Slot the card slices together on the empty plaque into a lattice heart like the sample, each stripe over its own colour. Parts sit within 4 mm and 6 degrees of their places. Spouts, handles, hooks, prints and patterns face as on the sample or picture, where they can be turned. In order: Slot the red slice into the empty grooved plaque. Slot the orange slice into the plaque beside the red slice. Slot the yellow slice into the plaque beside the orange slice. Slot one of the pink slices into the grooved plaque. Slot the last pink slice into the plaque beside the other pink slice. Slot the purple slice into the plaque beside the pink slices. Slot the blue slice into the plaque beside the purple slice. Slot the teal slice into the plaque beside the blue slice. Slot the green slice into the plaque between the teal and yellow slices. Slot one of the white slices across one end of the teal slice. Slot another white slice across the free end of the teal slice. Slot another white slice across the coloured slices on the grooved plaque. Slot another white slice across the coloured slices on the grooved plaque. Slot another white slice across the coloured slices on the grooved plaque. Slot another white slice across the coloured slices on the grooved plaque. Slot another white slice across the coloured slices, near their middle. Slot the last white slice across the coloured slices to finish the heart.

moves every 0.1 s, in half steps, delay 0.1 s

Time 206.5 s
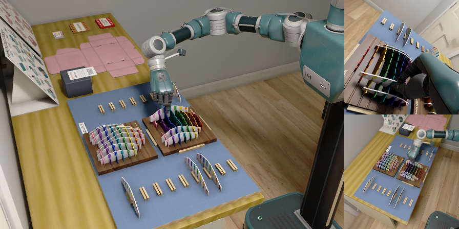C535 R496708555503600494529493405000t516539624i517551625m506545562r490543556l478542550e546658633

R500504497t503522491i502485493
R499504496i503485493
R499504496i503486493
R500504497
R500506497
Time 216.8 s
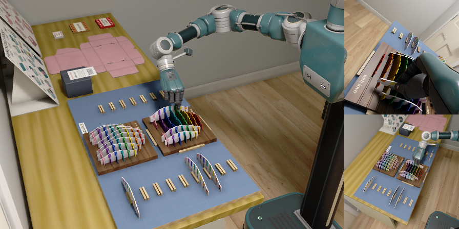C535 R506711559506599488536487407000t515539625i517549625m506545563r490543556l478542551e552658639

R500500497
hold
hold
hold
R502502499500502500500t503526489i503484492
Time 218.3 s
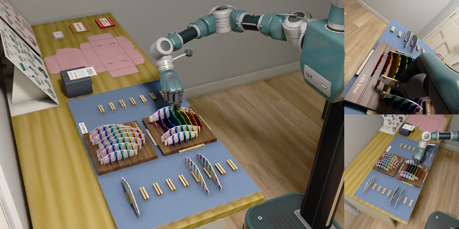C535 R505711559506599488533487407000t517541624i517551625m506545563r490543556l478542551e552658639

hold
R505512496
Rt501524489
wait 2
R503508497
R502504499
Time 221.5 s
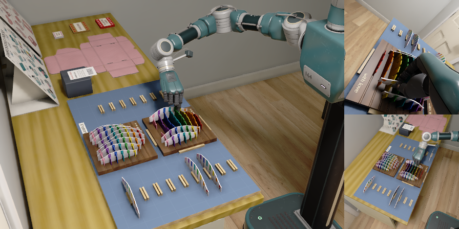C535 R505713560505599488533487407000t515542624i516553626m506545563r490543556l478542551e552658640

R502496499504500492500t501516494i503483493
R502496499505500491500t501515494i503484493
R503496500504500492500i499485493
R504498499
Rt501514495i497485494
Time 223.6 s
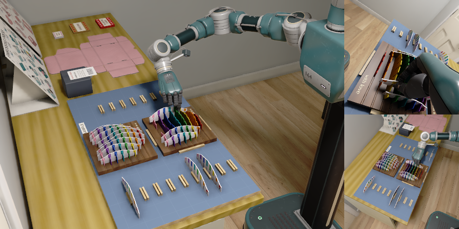C535 R505713560512599491532487406000t514542624i516553625m506545563r490543556l478542551e551659637

R503496497
R503496497500504500500
hold
R503498497
hold
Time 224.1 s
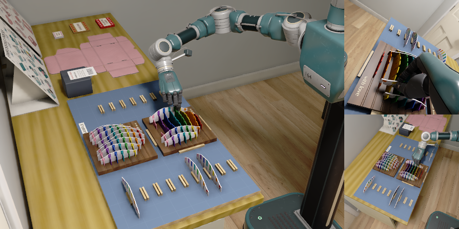C535 R505712560511599491528488405000t514542624i516553625m506545563r490543556l478542551e552659639

Rt506514495i502487495
hold
hold
R503498497
hold
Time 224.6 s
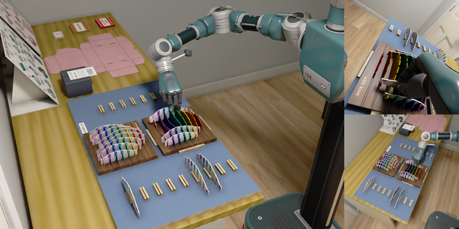C535 R505712560511599491528488405000t514542624i516553626m506545563r490543556l478542551e551659639

hold
R503500497
Rt506513495
Ri502487495
R502502499t507513495
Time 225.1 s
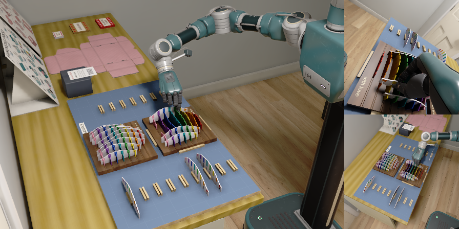C535 R505712560511599491528488405000t514542624i516553626m506545563r490543556l478542551e551659639

hold
R504504499
hold
R503504497
R502502499
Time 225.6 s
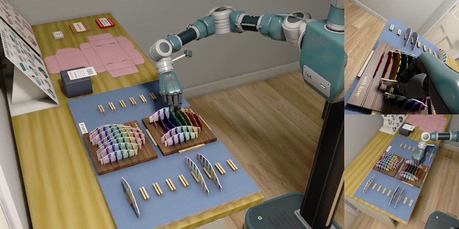C535 R506713560511599491528488405000t515541624i516553626m506545563r490543556l478542551e552659639

R502504499
hold
R502504499
hold
R500504497
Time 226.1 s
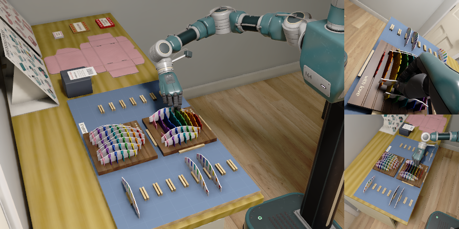C535 R506714560511599491528488405000t516541624i516553626m506545563r490543556l478542551e551659638

R500504497t504513496i502488496
R502498499
hold
hold
hold
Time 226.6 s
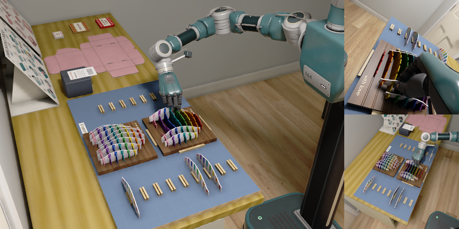C535 R505714560511599491528488405000t517542624i516553626m506545563r490543556l478542551e551659638

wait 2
Rt502510496i502489496
R503498497t501504499i501496499
Rt500499500i500501500
R502496499t500499500
Rt500499500i499502500
Rt500498500i499502500
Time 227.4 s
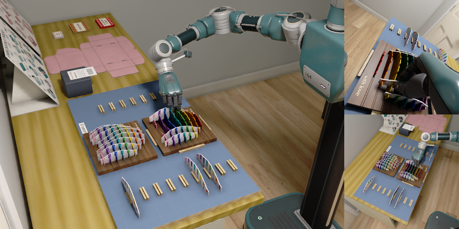C535 R505713560511599491528488405000t516540625i516555626m506545563r490543556l478542551e551659638

Rt500495500i499506500m500500501r500500501l500500501
Ri500504500m500498504r500499502l500498504
R503498497t499497500m500497506r500498506l500499503
Rm500499505r500499504l501498505
Rm500500503l500500503
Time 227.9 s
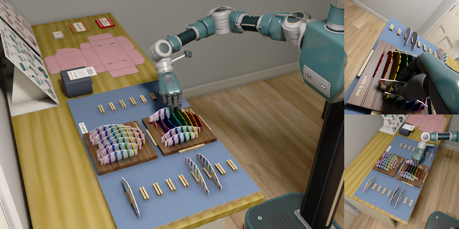C535 R505713560511599491528488405001t516535625i516559626m507543567r490541560l478541554e551659638

R503496500i500499499m500500502r500500502l500500503
R503484500m500500502l500500502
R502468499m500500502r500500502
R500452497m500500502r500500502
R491446495498500504500m500500502l501500501
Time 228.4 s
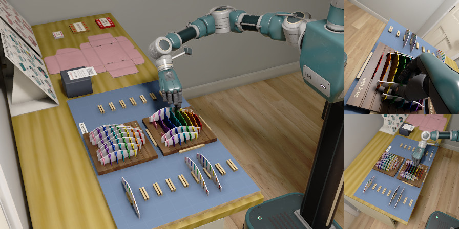C535 R505709560511599491528488405001t515535625i516558625m507543571r490541563l478540558e551658639

R463462483496500508500m500500502r500500502
R443486474494502512500m500500502l500499501
R456500477r500499501l500499501
hold
hold
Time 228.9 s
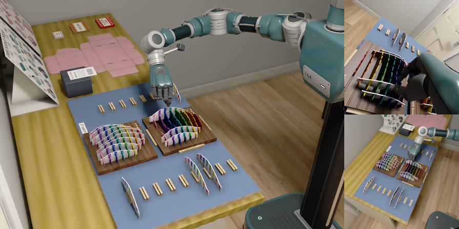C535 R495703555505599488528487405001t515535625i516558625m507543574r490541566l478539559e547658634

hold
hold
R503510497501498502500
R503520497
R503524497
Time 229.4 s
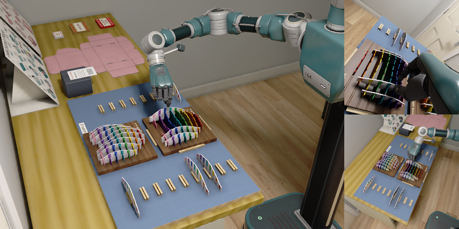C535 R496705555504599488529488405001t515535625i516558625m507543574r490540566l479539560e547659634

R502520499t500504500i500498500
R503516500t500506500i500496501
R503512500i500496500
Rt500506500i501494500
Rt500504499i501495499
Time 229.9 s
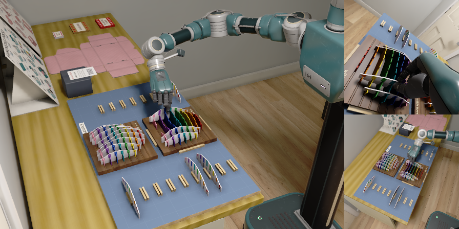C535 R496709556504599488529488405000t515540625i516555626m507543574r490540566l479539560e547660633

R503500497t500508497i501490497m500500499r500500499l500500498
Rt501512495i502486494m500500497r500500497l501500497
Rt501515494
Rt502516494i502491496m500500497r500500497l501501497
Rt502515494m500500497r500500497
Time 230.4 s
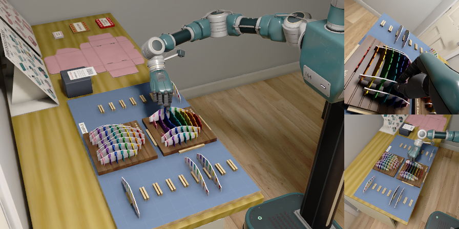C535 R496709555504599488529488405000t515539625i517550625m507543571r491540563l479539557e547661633

Rm500500497l500500498
Rm500500497r500500497l500500498
R499500498500500497500
R496502498i501492496m500500497r499501497l500501498
R496502498502500496500
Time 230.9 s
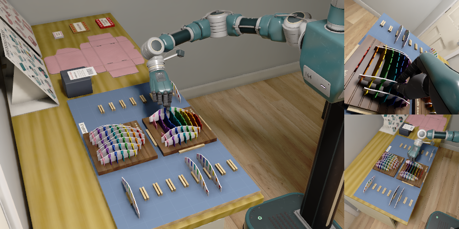C535 R495709555505599488529487405000t516539624i518550625m507543567r491540559l479540554e547661633

R499502498
R499504498502500499500i501492496m500501498r500501498l500501498
R500506500e493496495
R502504499
R502504499t502515495i501492496m500501499r500502499
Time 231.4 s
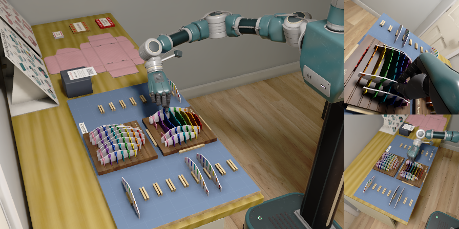C535 R495710555507599489529488405000t515539624i517550625m507544563r490542556l478541551e546661631

hold
R503506500
R503506500
R503506500
hold
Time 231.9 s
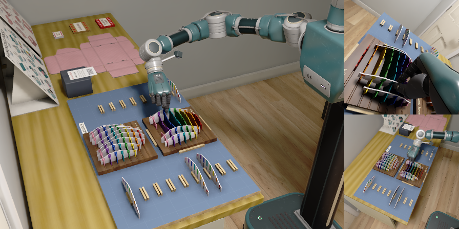C535 R495711555507599489529488405000t515539625i517550625m507545563r490543555l478541551e546661631

R502506499
hold
R502498499
hold
hold
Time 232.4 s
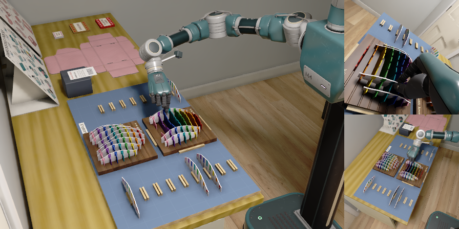C535 R495711555507599489529488405000t516539625i517550625m507545563r490543555l478541551e545661631

R503500500
hold
hold
Rt503519493i502490496
R504500499t503521492i502489495
R506502501i502488495
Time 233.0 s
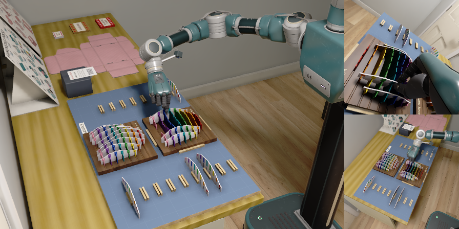C535 R495711555507599489529488405000t516539625i517550625m507545563r490543555l478541551e546661631

R506502501498500501500t503520492i502488494
R504502499
R503502497
R500502497
hold
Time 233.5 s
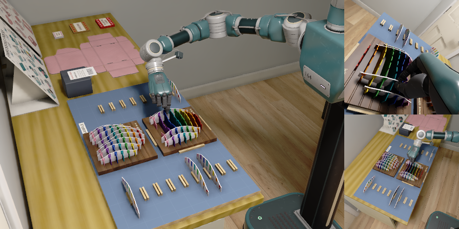C535 R495711555507599489529487405000t515542624i516553625m507545563r490543555l478541551e546661632

Rt504516493i503484493
R504500499
hold
hold
hold
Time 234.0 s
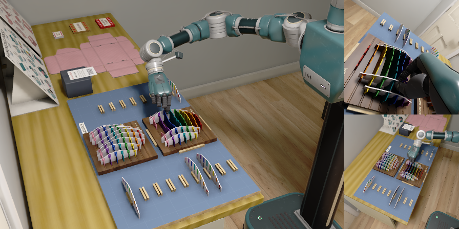C535 R495712555507599488529487405000t516542624i516553625m507545563r490543555l478541551e546661632

R503500497
R502502499
hold
R502504499
R503504497
R503504497
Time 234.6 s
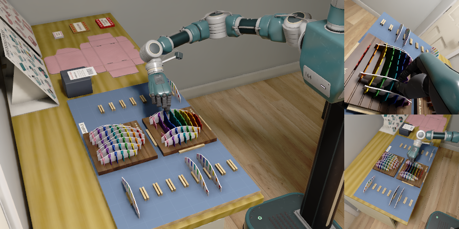C535 R495712555507599488529487405000t516542623i517553625m507545563r490543555l478541551e546661632

R503504497
R503504497
R503504497
hold
R504504499
